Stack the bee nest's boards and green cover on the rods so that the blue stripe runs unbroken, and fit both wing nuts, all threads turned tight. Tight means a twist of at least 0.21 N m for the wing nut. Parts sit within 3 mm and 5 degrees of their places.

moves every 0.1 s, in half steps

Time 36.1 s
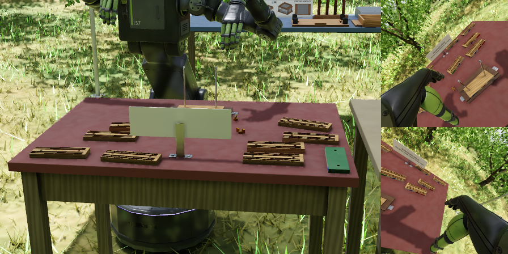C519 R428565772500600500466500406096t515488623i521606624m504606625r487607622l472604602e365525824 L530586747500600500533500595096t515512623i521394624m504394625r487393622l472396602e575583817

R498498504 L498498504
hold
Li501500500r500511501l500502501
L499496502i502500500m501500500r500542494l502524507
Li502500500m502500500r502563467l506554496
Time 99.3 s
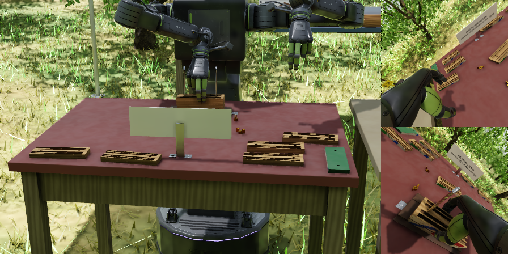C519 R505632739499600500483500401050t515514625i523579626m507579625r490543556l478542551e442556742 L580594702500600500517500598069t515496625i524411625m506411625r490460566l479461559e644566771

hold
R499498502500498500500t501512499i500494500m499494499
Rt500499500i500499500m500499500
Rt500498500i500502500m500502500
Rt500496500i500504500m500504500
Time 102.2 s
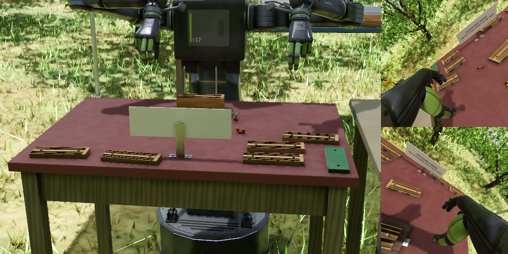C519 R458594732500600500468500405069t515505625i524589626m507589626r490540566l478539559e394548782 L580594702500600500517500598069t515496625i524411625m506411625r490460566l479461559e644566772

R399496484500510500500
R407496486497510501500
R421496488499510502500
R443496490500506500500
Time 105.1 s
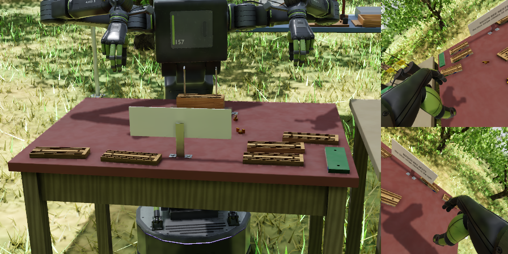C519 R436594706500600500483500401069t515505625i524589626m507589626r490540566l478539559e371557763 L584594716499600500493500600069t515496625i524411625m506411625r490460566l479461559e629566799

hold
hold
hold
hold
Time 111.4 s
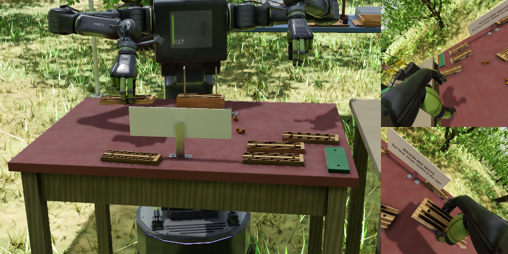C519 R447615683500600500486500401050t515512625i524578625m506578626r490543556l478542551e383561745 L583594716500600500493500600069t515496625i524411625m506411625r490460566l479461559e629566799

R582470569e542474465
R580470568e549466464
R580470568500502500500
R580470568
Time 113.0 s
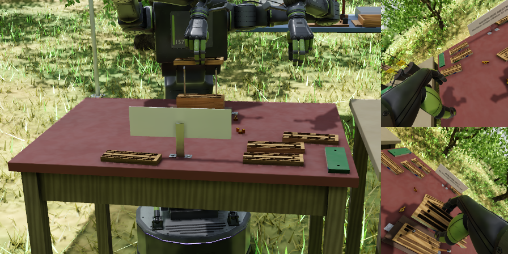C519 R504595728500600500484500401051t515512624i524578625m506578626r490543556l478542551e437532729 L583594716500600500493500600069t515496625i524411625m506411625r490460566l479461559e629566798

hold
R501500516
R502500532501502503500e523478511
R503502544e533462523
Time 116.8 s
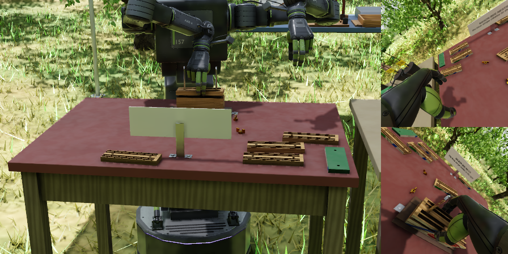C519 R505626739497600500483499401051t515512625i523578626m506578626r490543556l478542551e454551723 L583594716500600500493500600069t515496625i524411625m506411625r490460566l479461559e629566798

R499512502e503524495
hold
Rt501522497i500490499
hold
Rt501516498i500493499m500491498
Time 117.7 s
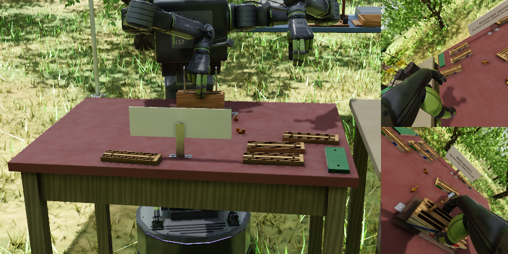C519 R505628739497600500483499401055t515510625i523580626m506580626r490543556l478542551e453555722 L583594716500600500493500600069t515496625i524411625m506411625r490460566l479461559e629566798

Rt500492500i500510500m500511500r500498503l500498504
Rt500495500i501508500m500508500r500499503l500499503
Rt500498500r500498507l501498506
Ri501501500r500500504l500500503
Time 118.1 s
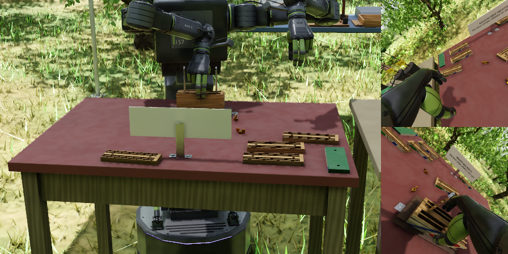C519 R505628739497600500483499401070t515504625i523589626m506589626r490541560l478540555e453555722 L583594716500600500493500600069t515496625i524411625m506411625r490460566l479461559e629566798

Rt500501500r500500504l500500503
R497494501r500500502l500500502
R497478501r500500502
R497458501e493468505
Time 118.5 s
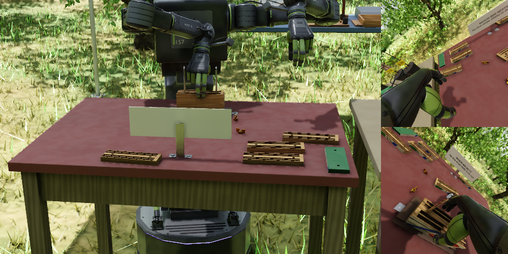C519 R505626739497600500483499401069t515505625i524589626m506589626r490541564l478540558e453554722 L583594716500600500493500600069t515496625i524411625m506411625r490460566l479461559e629566798

R499436502r500499501l501500501e492430516
R498420504r500499501e486412524
R496410503r500499501e480408532
R495412502l500499501e472416535
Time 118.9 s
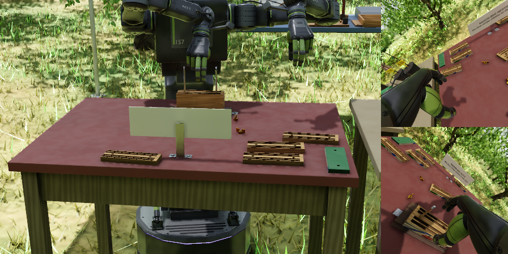C519 R505610739497600499483499401069t515505625i524589626m506589626r490540565l479540559e449537727 L583594716500600500493500600069t515496625i524411625m506411625r490460566l479461559e629566798

R481420493500498500500e454442526
R462432482500496500500e430468515
R435456468500494500500
R414480458501492498500
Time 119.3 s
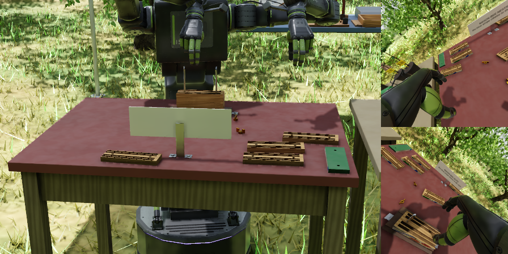C519 R497596735498600499486499401069t515505625i524589626m506589626r490540566l479539560e434529731 L584594716500600500493500600069t515496625i524411625m506411625r490460566l479461559e629566798

R406492452501490498500
R404494451500490500500
R405496453500490500500
R407496454500492500500e374540552
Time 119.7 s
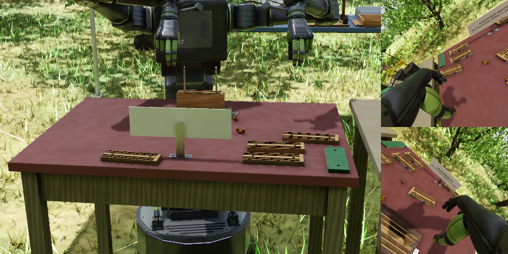C519 R476595724499600500493500400069t515505625i524589626m506589626r490540566l479539560e403537737 L583594716500600500493500600069t515496625i524411625m506411625r490460566l479461559e629566799

R407496454500492500500e383548561
R407496454498490499500e392560567
R405496453498490499500
R405496453500490500500
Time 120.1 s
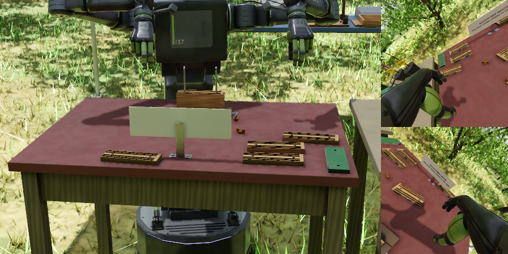C519 R456594714499600500500500400069t515505625i524589626m506589626r490540566l479539560e380549752 L583594716500600500493500600069t515496625i524411625m506411625r490460566l479461559e629566799

R411496454500492500500
R418496458498492499500
R437496469500494500500
R458496482500496500500
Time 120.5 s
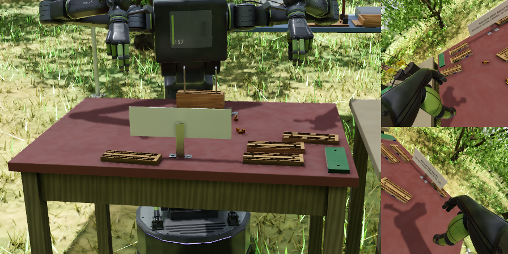C519 R438594705500600500506500400069t515505625i524589626m506589626r490540566l479539560e369557765 L583594716500600500493500600069t515496625i524411625m506411625r490460566l479461559e629566799

R480498490
hold
hold
hold
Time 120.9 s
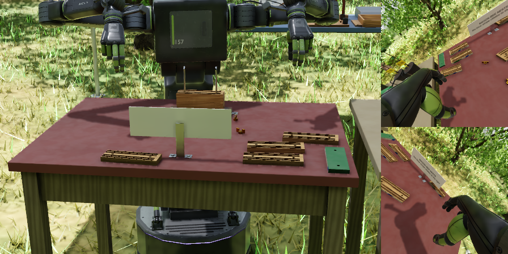C519 R435594704500600500507500400069t515505625i524589626m506589626r490540566l479539560e368559767 L583594716500600500493500600069t515496625i524411625m506411625r490460566l479461559e629566799

hold
hold
R502498501
R504498502
hold
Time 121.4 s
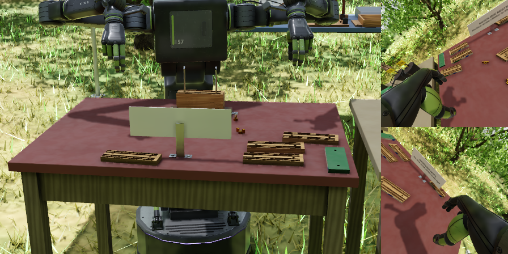C519 R436594704500600500507500400069t515505625i524589626m506589626r490540566l479539560e369558767 L583594716500600500493500600069t515496625i524411625m506411625r490460566l479461559e629566799

hold
hold
B500503495
B502512481
B504523463
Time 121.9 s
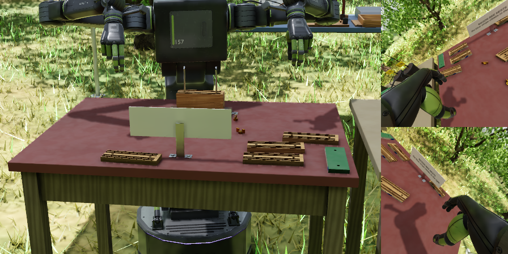C519 R434594706500600500505500400069t515505625i524589626m506589626r490540566l479539560e370558769 L582593714500600500495500600069t515496625i524411625m506411625r490460566l479461559e630566795

B505532449
B506536443
B506535445
B504528455
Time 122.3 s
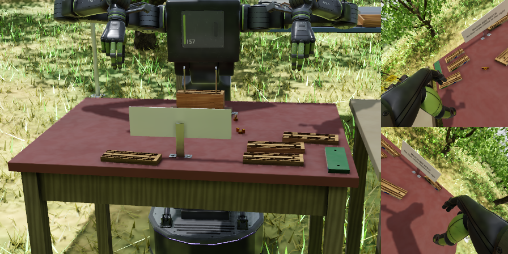C519 R434593715499600500488500401069t515505625i524589626m506589626r490540566l479539560e379558788 L581594699499600500511500599069t515496625i524411625m506411625r490460566l479461559e640566772

B502518471
hold
hold
hold
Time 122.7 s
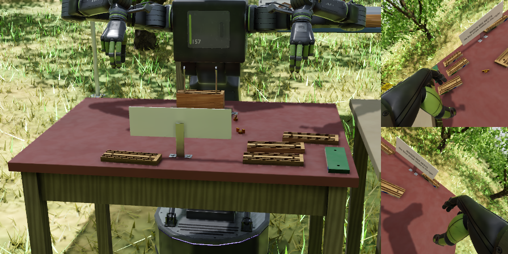C519 R433594717500600500483500401069t515505625i524589626m506589626r490540566l479539560e382559795 L579594694500600500517500599069t515496625i524411625m506411625r490460566l479461559e643566763

hold
hold
hold
hold
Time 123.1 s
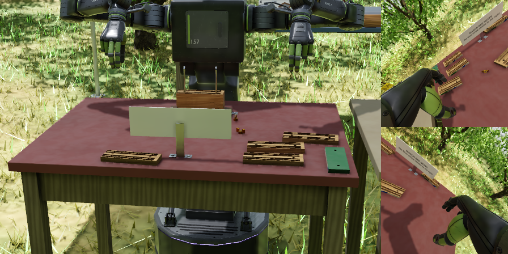C519 R433594717500600500483500401069t515505625i524589626m506589626r490540566l479539560e382558794 L579594694500600500516500599069t515496625i524411625m506411625r490460566l479461559e643566764

hold
hold
L492506485
L484516463
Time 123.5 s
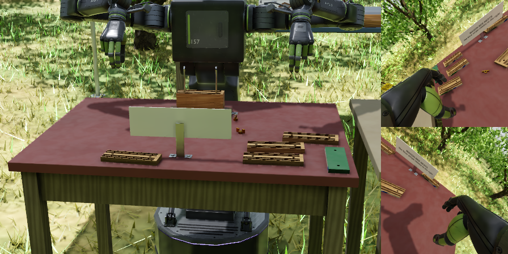C519 R433594718500600500483500401069t515505625i524589626m506589626r490540566l479539560e383558794 L579594693500600500516500599069t515496625i524412625m506411625r490460566l479461559e642566763

L475526441
L468534424
L463540413
L462540410
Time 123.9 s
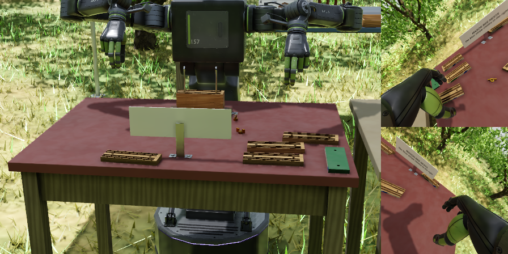C519 R433594717500600500483500401069t515505625i524589626m506589626r490540566l479539560e383558794 L572602677500600500517500599069t515496625i524412625m506411625r490460566l479461559e636566749

L462540410e450500429
L463540411
L464538409
L464540409
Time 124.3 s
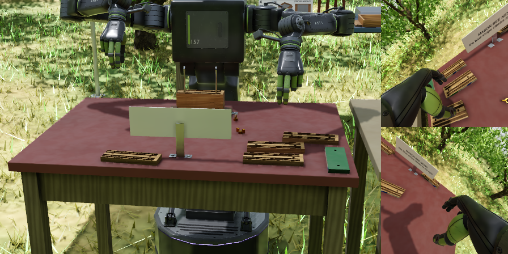C519 R433594717500600500483500401069t515505625i524589626m506589626r490540566l479539560e383558794 L563611657500600501517499599069t515496625i524412625m506411625r490460566l479461559e624567734

L462540408
L462540410
L462542410
L463542411e412518453
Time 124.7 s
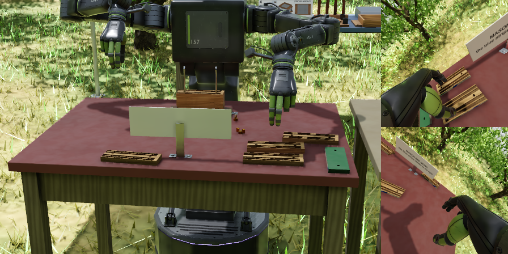C519 R433594717500600500483500401069t515505625i524589626m506589626r490540566l479539560e382558794 L555621637500600501517499599069t515496625i524412625m506411625r490460566l479461559e607572722

L467544417e404518455
L472544426
L481542448
L491534473
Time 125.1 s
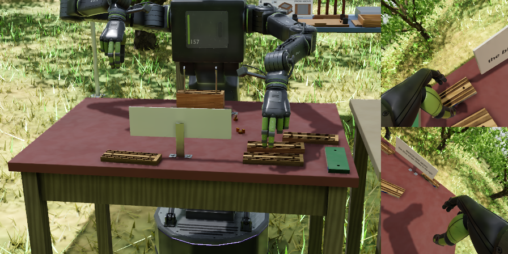C519 R433594717500600500483500401069t515505625i524589626m506589626r490540566l479539560e382558794 L548631622500600501517499598069t515496625i524412625m506411625r490460566l479461559e587577714

L498516490
hold
L502498501497500501500
hold
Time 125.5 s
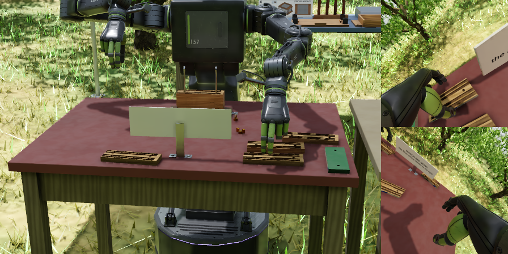C519 R433594718500600500483500401069t515505625i524589626m506589626r490540566l479539560e382558794 L547634620500600500517500598069t515496625i524412625m506411625r490460566l479461559e585578713

hold
L509508504
L515520505
L513530504
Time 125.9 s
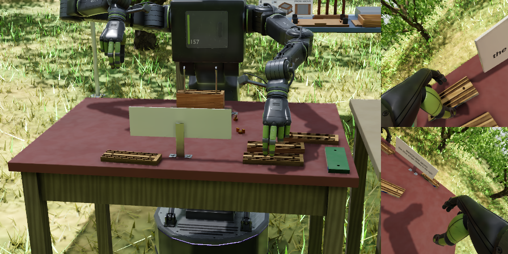C519 R433594717500600500483500401069t515505625i524589626m506589626r490540566l479539560e382558794 L549636620500600500517500598069t515496625i524412625m506411625r490460566l479461559e586580714

L509534504
L505530504
L502520501
hold
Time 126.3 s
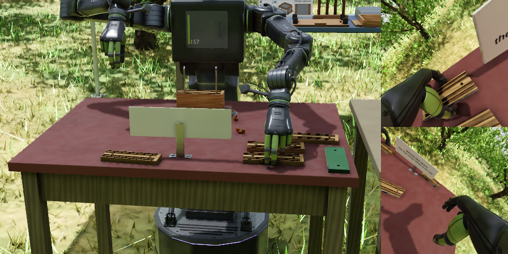C519 R433594717500600500483500401069t515505625i524589626m506589626r490540566l479539560e382558794 L550643620500600500517500598069t515496625i524412625m506411625r490460566l479461559e585583714

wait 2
L501498503
hold
L503498504
hold
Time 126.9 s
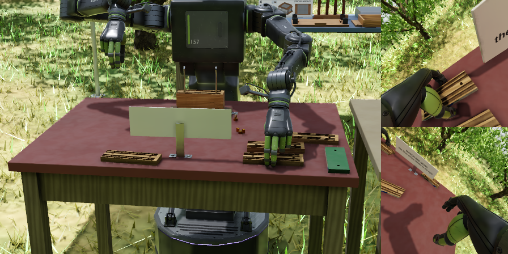C519 R433594717500600500483500401069t515505625i524589626m506589626r490540566l479539560e382558794 L550643621500600500517500598069t515496625i524412625m506411625r490460566l479461559e585583714

L503498504
hold
hold
Lt500496500i500506500m500506500
Lt500490500i500512500m500512500
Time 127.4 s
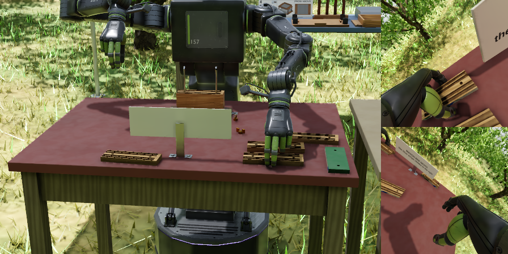C519 R433594717500600500483500401069t515505625i524589626m506589626r490540566l479539560e382558794 L550643621500600500517500598064t515494625i524415625m506414625r490460566l479461559e585584714

Lt500490500
Lt500491500i500505500m500505500
Lt500496500
Lt501482498i499509499m500508498r500500498l500500498
Lt502469493i498516497m499515495r500500497l501500497
Lt503466492i498518497m499517495
